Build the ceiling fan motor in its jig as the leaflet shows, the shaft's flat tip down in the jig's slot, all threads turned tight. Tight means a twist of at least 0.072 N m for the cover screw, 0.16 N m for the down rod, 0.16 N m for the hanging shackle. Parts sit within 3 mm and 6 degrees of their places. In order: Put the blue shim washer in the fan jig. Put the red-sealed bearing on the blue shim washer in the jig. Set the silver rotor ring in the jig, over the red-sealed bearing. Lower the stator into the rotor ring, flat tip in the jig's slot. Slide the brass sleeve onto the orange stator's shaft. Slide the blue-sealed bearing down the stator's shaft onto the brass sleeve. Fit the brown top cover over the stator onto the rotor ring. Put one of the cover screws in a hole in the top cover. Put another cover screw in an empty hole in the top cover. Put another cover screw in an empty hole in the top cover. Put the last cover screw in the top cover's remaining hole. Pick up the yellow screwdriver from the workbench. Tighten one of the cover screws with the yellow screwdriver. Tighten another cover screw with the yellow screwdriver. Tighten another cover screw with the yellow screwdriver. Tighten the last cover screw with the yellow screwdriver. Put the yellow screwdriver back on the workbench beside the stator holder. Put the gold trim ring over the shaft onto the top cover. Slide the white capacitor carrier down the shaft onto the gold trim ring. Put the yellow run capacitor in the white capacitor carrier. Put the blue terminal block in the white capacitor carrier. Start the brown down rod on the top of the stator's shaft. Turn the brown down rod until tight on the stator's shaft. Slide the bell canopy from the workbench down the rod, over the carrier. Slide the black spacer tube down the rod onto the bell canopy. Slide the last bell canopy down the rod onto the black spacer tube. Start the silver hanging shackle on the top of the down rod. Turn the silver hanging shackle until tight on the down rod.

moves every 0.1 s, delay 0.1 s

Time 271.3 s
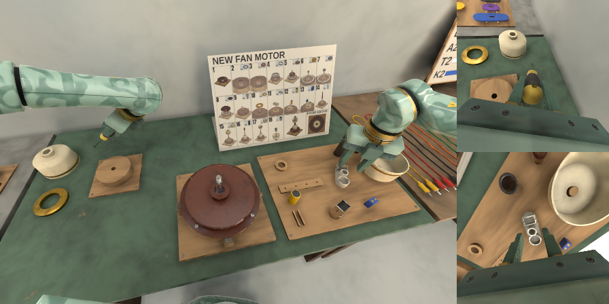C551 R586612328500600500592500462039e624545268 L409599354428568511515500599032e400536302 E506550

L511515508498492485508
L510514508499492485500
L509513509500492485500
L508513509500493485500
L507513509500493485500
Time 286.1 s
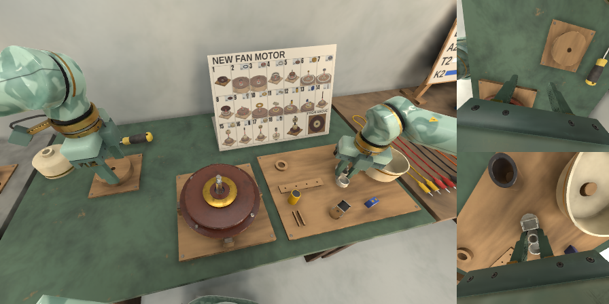C551 R585621327500600500594500466020e623549268 L431590312501600500478500598060e371541272 E506550

L468505503
L488502501
hold
hold
hold
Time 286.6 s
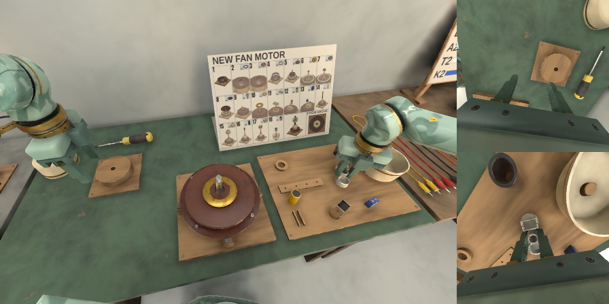C551 R585621327500600500594500466020e623549268 L417591313500600500478500598060e366541262 E506550

hold
R495482498500491500500
R488465495500481500500
R474460490500473499500
R461468486500469499500
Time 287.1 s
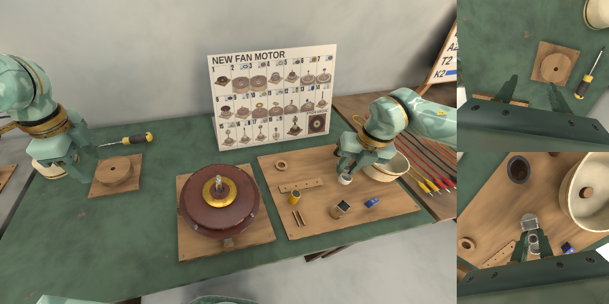C551 R581612326500600500598500483020e623544269 L417592313500600500478500598060e366541262 E506550

R454472485499467500500
R452473484499467500500
R451473483499467500500 L500501499
R451474483500467500500
R452474484500466500500
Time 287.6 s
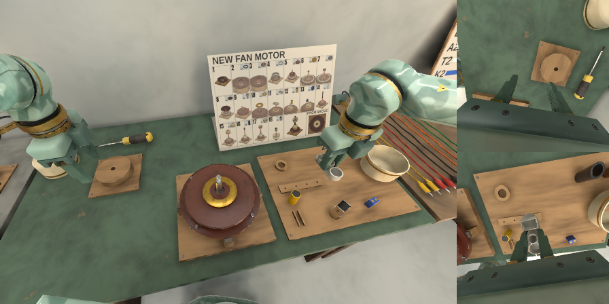C551 R560598319501600500594499535020e618537275 L417592313500600500478500598060e366541263 E506550

R452473484499466500500
R452474483499467500500
R451476483499467501500
R449480483500467501500
R448485483500467500500
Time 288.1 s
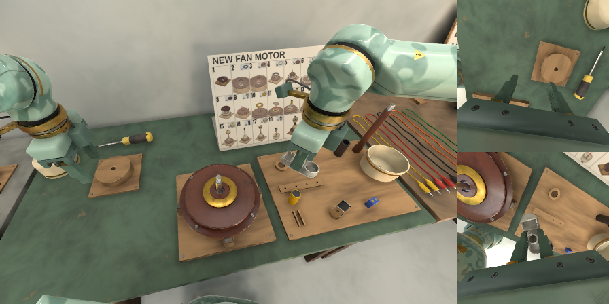C551 R535584310501600500556499583020e603527287 L417592313500600500478500598060e366541262 E506550

R447492482500467500500
R446499482499467500500
R446505482500467501500
R449508483500469501500
R465508488500478501500
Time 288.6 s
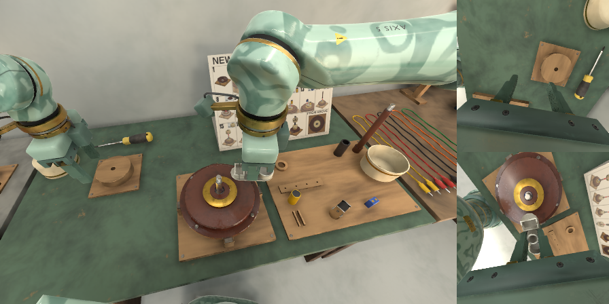C551 R505581300501600500494500600020e575522298 L417592313500600500478500598060e366541262 E506550

R482505494500489501500
hold
R499501500
R500501500500500500500
hold
